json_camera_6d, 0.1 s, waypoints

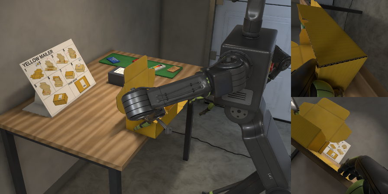R 276 59 1713, -75 52 41, -65 -72 -26, 73, tips 15 3 125, 21 91 125, 4 90 126, -13 91 122, -27 93 108. L -41 147 1457, -68 57 46, -38 26 -89, 4, tips 12 -48 123, 21 -67 124, 4 -66 123, -13 -66 121, -28 -68 109. Base. Camera 1655, 1 -88 -48
{"right": {"position": [0.276, 0.059, 1.713], "rotation": [-0.158, 0.464, -0.872, -0.648, -0.715, -0.263], "gripper": 0.073, "thumb": [0.015, 0.003, 0.125], "index": [0.021, 0.091, 0.125], "middle": [0.004, 0.090, 0.126], "ring": [-0.013, 0.091, 0.122], "little": [-0.027, 0.093, 0.108]}, "left": {"position": [-0.041, 0.147, 1.457], "rotation": [0.626, 0.779, -0.033, -0.375, 0.264, -0.888], "gripper": 0.004, "thumb": [0.012, -0.048, 0.123], "index": [0.021, -0.067, 0.124], "middle": [0.004, -0.066, 0.123], "ring": [-0.013, -0.066, 0.121], "little": [-0.028, -0.068, 0.109]}, "base": [0.000, 0.000, 0.000]}

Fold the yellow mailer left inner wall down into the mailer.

{"right": {"position": [0.268, 0.092, 1.735], "rotation": [-0.142, 0.468, -0.872, -0.661, -0.701, -0.268], "gripper": 0.072, "thumb": [0.015, 0.003, 0.125], "index": [0.021, 0.090, 0.125], "middle": [0.004, 0.090, 0.126], "ring": [-0.013, 0.092, 0.122], "little": [-0.027, 0.093, 0.108]}, "left": {"position": [-0.042, 0.158, 1.461], "rotation": [0.630, 0.775, -0.040, -0.363, 0.248, -0.898], "gripper": 0.000, "thumb": [0.020, -0.080, 0.103], "index": [0.021, -0.054, 0.120], "middle": [0.005, -0.059, 0.121], "ring": [-0.012, -0.062, 0.120], "little": [-0.028, -0.067, 0.109]}, "base": [0.000, 0.000, 0.000]}
